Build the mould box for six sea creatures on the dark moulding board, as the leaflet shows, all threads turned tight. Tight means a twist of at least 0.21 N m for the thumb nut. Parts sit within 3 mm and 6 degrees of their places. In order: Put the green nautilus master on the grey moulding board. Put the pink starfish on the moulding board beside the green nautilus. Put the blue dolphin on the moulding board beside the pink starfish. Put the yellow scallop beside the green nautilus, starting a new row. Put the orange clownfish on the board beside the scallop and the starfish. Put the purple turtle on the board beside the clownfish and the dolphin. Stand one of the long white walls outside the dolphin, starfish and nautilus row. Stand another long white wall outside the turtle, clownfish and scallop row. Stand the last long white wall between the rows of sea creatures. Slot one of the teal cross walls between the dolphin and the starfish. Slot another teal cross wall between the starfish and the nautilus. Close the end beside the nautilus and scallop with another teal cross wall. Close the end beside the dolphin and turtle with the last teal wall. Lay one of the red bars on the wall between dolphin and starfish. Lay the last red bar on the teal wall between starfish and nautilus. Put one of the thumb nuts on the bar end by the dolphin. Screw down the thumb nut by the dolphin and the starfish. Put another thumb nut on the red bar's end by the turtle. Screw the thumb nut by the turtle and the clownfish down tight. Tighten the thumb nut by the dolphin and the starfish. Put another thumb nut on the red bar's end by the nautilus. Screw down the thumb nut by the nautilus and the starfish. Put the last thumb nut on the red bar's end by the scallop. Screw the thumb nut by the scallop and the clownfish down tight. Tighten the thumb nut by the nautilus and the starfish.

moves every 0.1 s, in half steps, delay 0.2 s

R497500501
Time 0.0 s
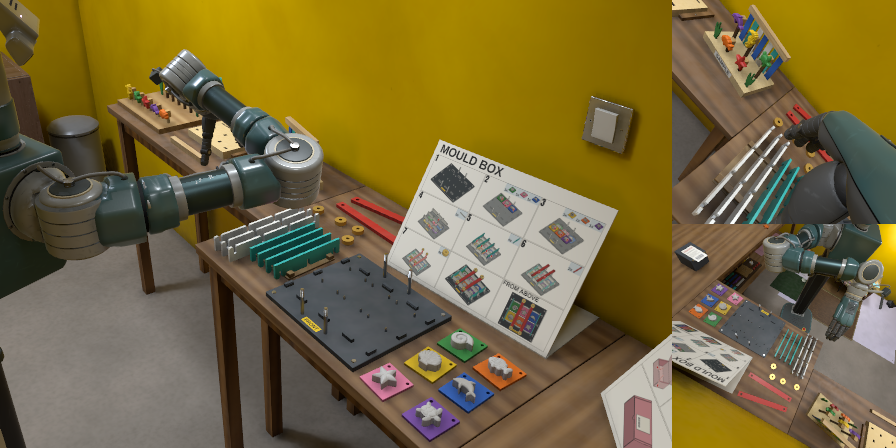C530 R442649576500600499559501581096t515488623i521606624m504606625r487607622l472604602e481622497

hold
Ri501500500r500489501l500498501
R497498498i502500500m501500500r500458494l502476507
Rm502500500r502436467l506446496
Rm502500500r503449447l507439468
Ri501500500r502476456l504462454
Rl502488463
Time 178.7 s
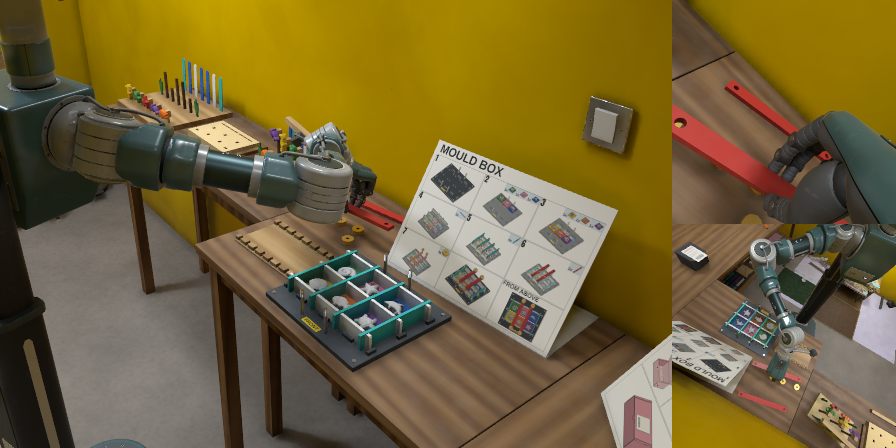C530 R510687594502600504564496577016t514525624i524557625m505557626r490542557l478541551e492627491

R507490378498440503500
R519502382498440503500
R524508388499442502500
R527508392501444503500
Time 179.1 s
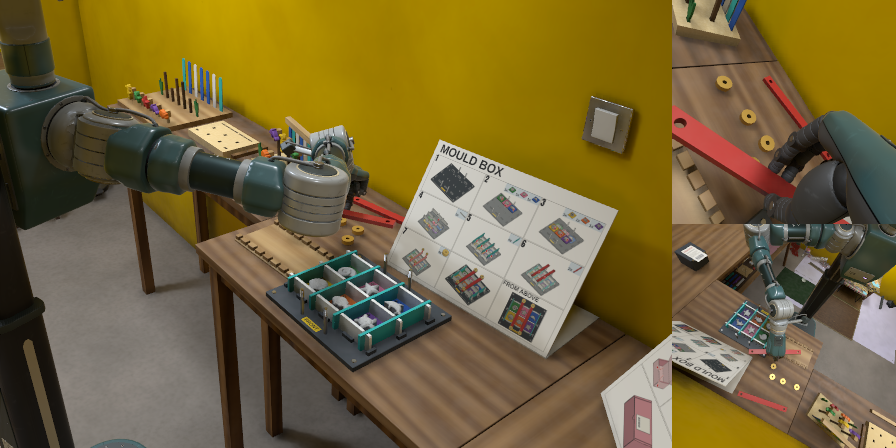C530 R505680572501600503531497595016t514525624i524557626m505557626r490542556l478541551e489619467

R527506392502446501500
R528506386502444501500
R528508379502440501500
R530508377502438501500
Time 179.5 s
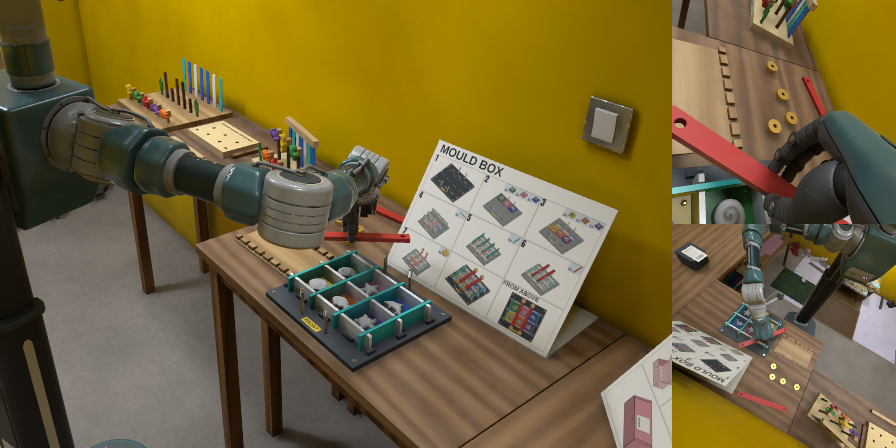C530 R511682550500600503493497600016t514525624i524557626m505557626r490542556l478541551e483615452

R527510380502440501500
R524514399500450500500
R517518427499462502500
R509518460497478501500
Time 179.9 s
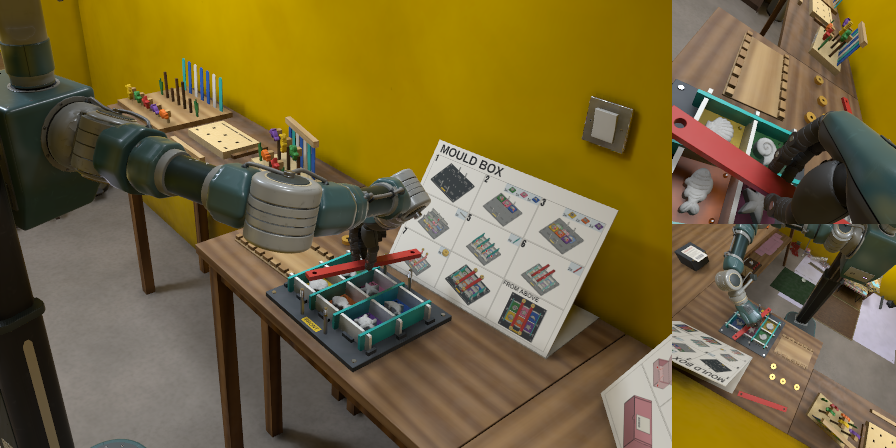C530 R517684526499600504455496589016t514525624i524557626m505557626r490542556l478541551e480613446

R500512486
R497506498498498499500
hold
hold
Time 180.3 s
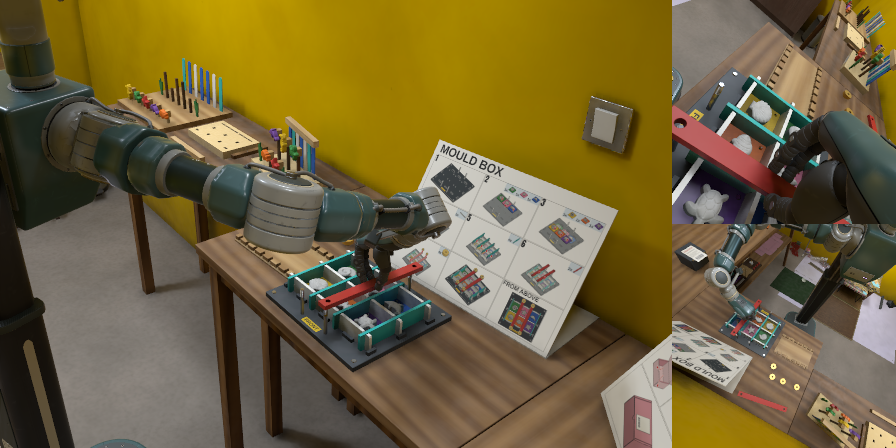C530 R519688516498600503439496580016t514525624i524557626m505557626r490542556l478541551e480613447

hold
R497512501t501525493i498488495r500501499
R497528501
R498530499
R497532498
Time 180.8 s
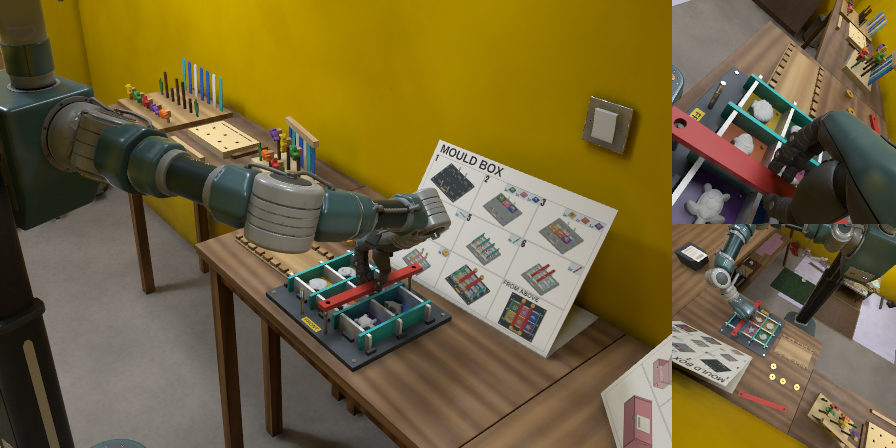C530 R519689516499600503439497579016t514525624i524557625m505557626r490543556l478541551e481614447

R497530498i497490496m500491496
R498528496
R499510502i498492497m500493497
R494502501t503511496i499494499m500494498
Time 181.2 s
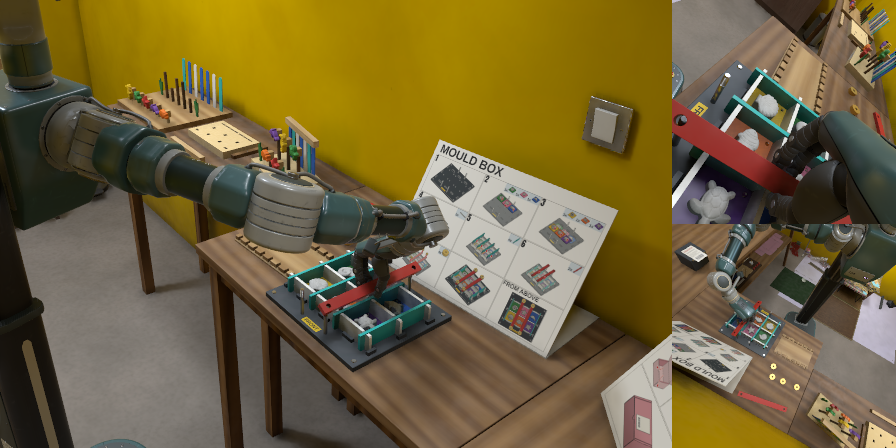C530 R519694515499600503439497579000t514536622i523550623m505550623r490543556l478541551e481615448

R494500501
Rt503513495i499493498m500494498
Rt502514495i499492497m500493497
Ri499491497
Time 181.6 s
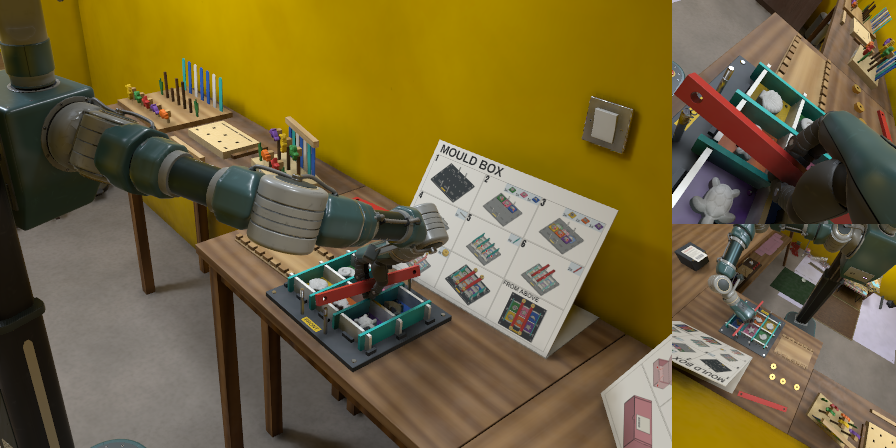C530 R519696516499600503439497579000t515540622i522549624m505547622r490543556l478541551e482615449

Rt502515494i498491497m499493497
Rt502517494m499493497
hold
R497494501i497491496m500493496
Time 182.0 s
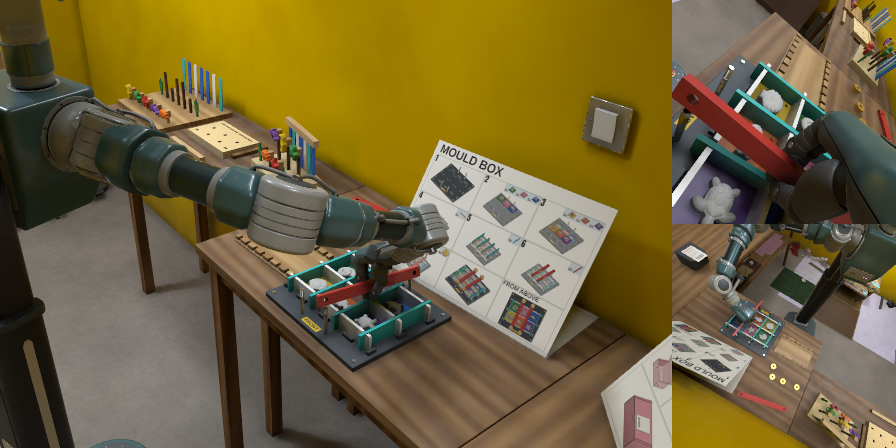C530 R519696516499600503439497580000t515539622i524548624m506546623r490543556l478541551e482615449

R497486501t501519493i497489496
R497482501
R497480501m501493497
R496476499t502519492
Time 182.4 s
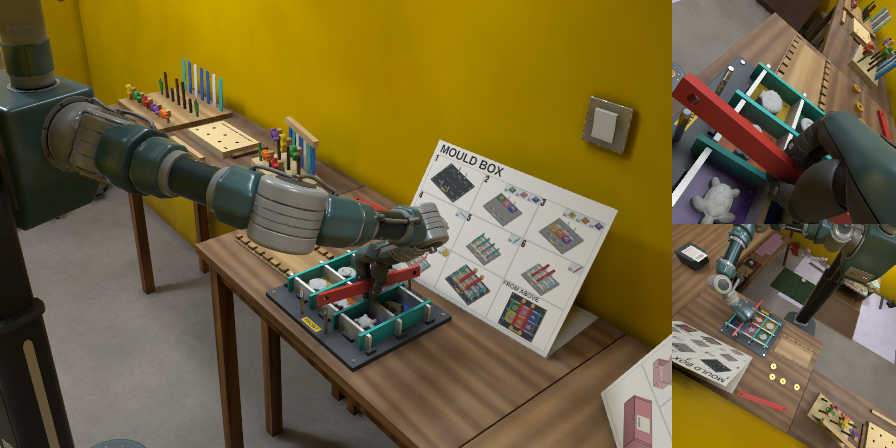C530 R519695516499600503439497580000t515540623i523549625m504544623r490543556l478541551e482615449

R497468501
R497464501t502519492
R498466499t502519492i496489495m499493496
R498476499t502519492
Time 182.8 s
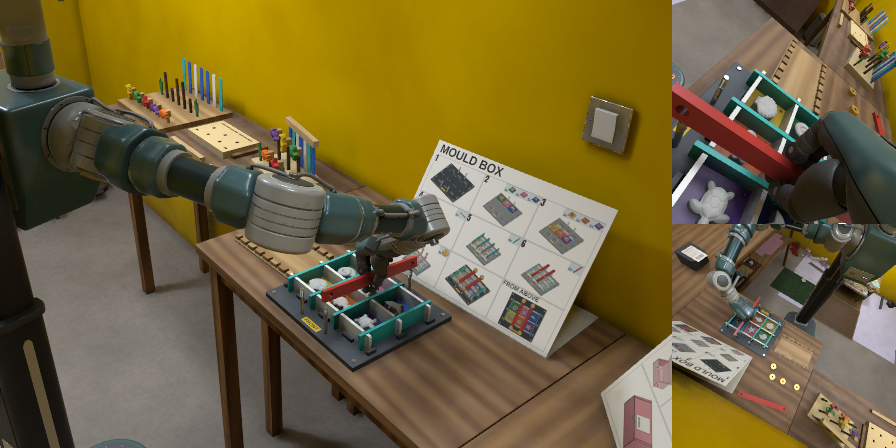C530 R519690516499600503439497579000t516540623i524547625m505543623r490543556l478541551e481614447

hold
hold
hold
R501494491500502500500
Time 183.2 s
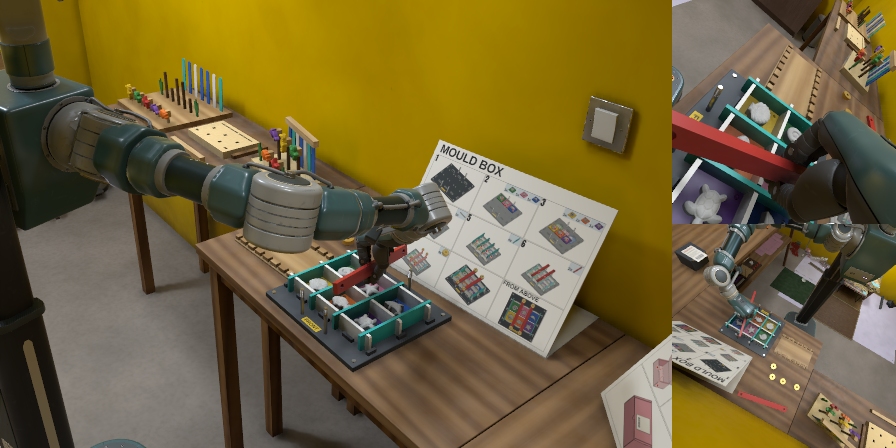C530 R519686516499600503439497579000t516540623i525546624m506543623r490543556l478541551e480613446

R511492481
R525500461498506499500
R535514449498508499500
R542522439498510499500
